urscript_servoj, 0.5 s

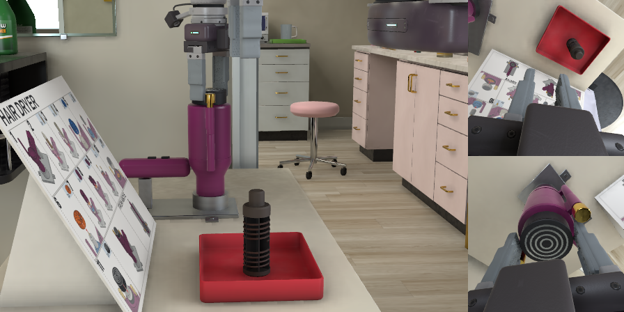R joints -23 36 29 80 0 34 -125, 462 -15 225, 0 0 -100, 53 85 0, 71. L joints 7 11 34 98 0 37 -170, 417 232 313, 0 0 -100, -30 95 0, 30. Torso joints 825. Base. Camera 499 1253 361, -6 -98 -20, -100 7 0
servoj([-0.4085, 0.6364, 0.4993, 1.4011, 0.0018, 0.5990, -2.1765]) # right
rq_move(62) # right
servoj([0.1215, 0.1901, 0.5949, 1.7106, 0.0038, 0.6440, -2.9643]) # left
rq_move(173) # left
set_torso([0.825])
set_base([0.000, 0.000, 0.0000])

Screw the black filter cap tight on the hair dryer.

servoj([-0.4090, 0.6393, 0.4962, 1.3972, 0.0023, 0.6073, -2.1756]) # right
rq_move(102) # right
set_base([0.000, 0.000, 0.0002])
